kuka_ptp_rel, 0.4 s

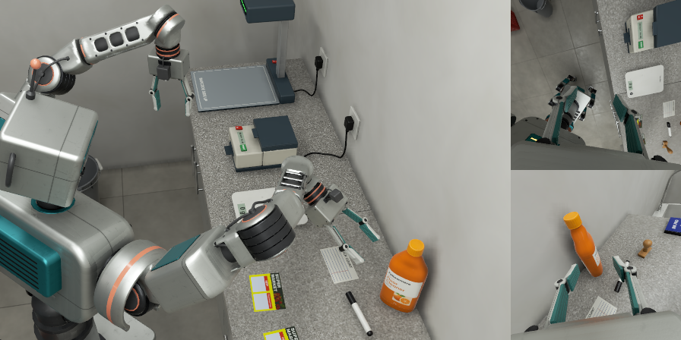R joints -11 137 13 105 -139 113 90, 541 -655 189, 1 -84 -55, -100 3 -6, 75. L joints 151 -7 -106 44 -97 142 -164, 551 -14 355, -1 0 -100, 34 -94 0, 82. Torso joints 183. Camera -419 -914 1364, 61 39 -69, 56 -83 3

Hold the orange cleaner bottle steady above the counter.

R: PTP_REL {A1 -2.10, A2 -0.12, A3 -0.71, A4 -0.12, A5 -1.95, A6 -2.84, A7 -0.49}
L: PTP_REL {A1 -1.27, A2 1.48, A3 1.68, A4 2.76, A5 0.22, A6 -2.96, A7 4.56}
